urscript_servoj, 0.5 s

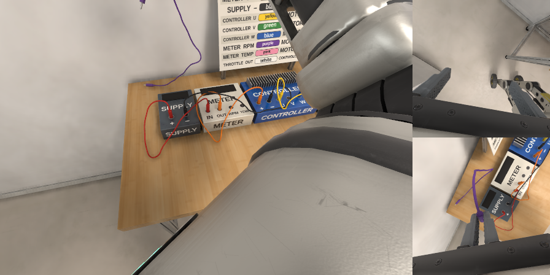R joints 114 27 -96 55 90 -110 104, 559 -277 363, 4 -25 -97, -99 -17 0, 10. L joints -25 66 52 127 83 -111 11, 294 429 216, 20 -3 -98, -15 -99 0, 110. Torso joints 477. Base. Head -43 54. Camera 94 -49 480, 43 -39 -81, -68 -73 0
servoj([1.9927, 0.4787, -1.6825, 0.9678, 1.5773, -1.9283, 1.8237]) # right
rq_move(231) # right
servoj([-0.4305, 1.1538, 0.8991, 2.2101, 1.4564, -1.9367, 0.1860]) # left
rq_move(0) # left
set_torso([0.477])
set_base([0.000, 0.000, 0.0000])
set_head([-0.7451, 0.9494])

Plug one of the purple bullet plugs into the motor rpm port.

servoj([2.1618, 0.4783, -1.8411, 1.1360, 1.4981, -1.8775, 1.6274]) # right
rq_move(255) # right
servoj([-0.4303, 1.1538, 0.8996, 2.2097, 1.4574, -1.9373, 0.1857]) # left
set_base([0.000, 0.000, -0.0002])
